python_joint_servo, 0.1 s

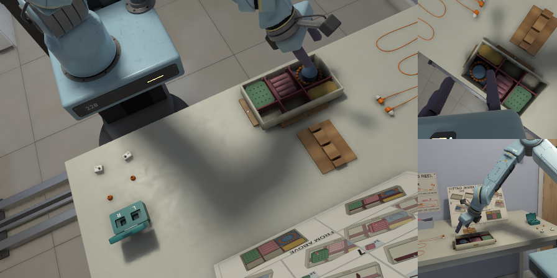R joints -19 42 48 117 88 -38 107, 404 434 881, 40 39 -83, 70 -72 0, 64. Torso joints 463. Base. Camera 750 136 1419, -45 7 -89, 40 91 -13
arm.servo_j([-0.323, 0.725, 0.836, 2.044, 1.527, -0.656, 1.872])
arm.gripper.move(0.064)
torso.move(0.463)
base.move(0.000, 0.000, 0.000)

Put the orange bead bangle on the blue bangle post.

arm.servo_j([-0.298, 0.632, 0.864, 2.040, 1.697, -0.623, 1.720])
arm.gripper.move(0.071)
